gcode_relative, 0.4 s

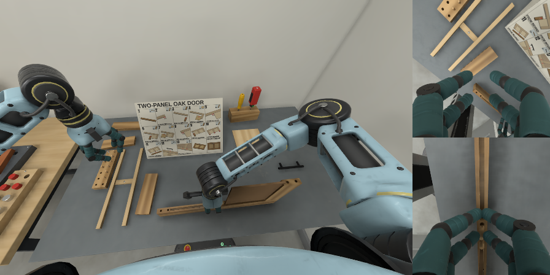R 263 -42 96, -3 -3 -100, 100 1 -3, 0, tips 19 -6 131, 19 8 131, -19 10 132, -19 -10 131. L 401 271 301, 0 0 -100, 71 -71 0, 22, tips 19 19 131, 19 -19 131, -19 -19 131, -19 19 131. Base. Camera 129 -7 668, 62 -7 -78, -10 -99 0

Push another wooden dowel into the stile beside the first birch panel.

T1 G91 G1 X-0.1 Y0.8 Z-2.5
T2 G91 G1 X0.0 Y0.0 Z0.0 A0.0 B0.0 C0.0 S21.8
